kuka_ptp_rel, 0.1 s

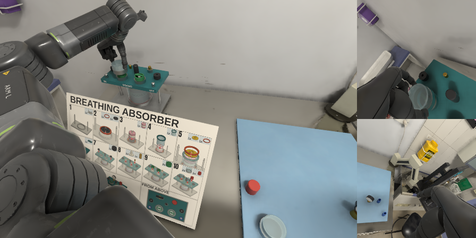R joints 122 65 -60 93 89 -116 28, 365 -386 484, 0 0 -100, 100 0 0, 96, tips 15 -12 123, 21 106 124, 4 106 125, -13 107 122, -28 104 102. L joints 115 81 -105 82 55 -102 89, 376 664 214, -1 -1 -100, 10 -100 0, 35, tips 16 -13 124, 14 -80 125, 6 -45 63, -10 -43 56, -22 -41 51. Torso joints 373. Base. Head 41 45. Camera 53 55 545, 53 46 -71, 66 -75 0

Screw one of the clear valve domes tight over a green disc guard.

L: PTP_REL {A1 -0.29, A2 0.13, A3 -0.07, A4 0.14, A5 0.02, A6 0.28, A7 0.24}
L: GRIP(19.7)
